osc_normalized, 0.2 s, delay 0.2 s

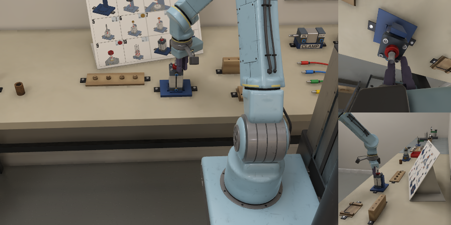R 223 -430 109, 0 0 -100, -83 -56 0, 12. Camera 323 706 901, -4 -75 -66, -100 5 1

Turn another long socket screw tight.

[-0.012, -0.006, 0.002, 0.000, 0.001, 0.378, 1.00]
